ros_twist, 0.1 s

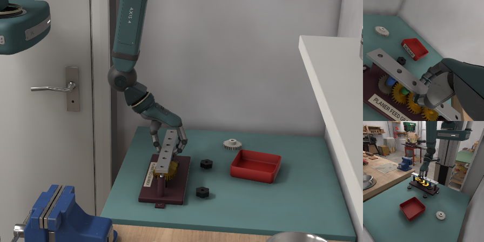R 490 35 97, 3 4 -100, 100 -1 3, 27, tips 15 25 124, 20 67 125, 4 67 125. Camera 639 -1455 775, -7 93 -37, 100 9 3

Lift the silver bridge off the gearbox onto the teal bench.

twist: {linear: {x: -0.002, y: -0.001, z: 0.027}, angular: {x: 0.00, y: 0.00, z: 0.00}}
gripper: {position: 0.012}
thumb: {thumb_x: 0.000, thumb_y: 0.000, thumb_z: 0.000}
index: {index_x: 0.000, index_y: 0.000, index_z: 0.000}
middle: {middle_x: 0.000, middle_y: 0.000, middle_z: 0.000}
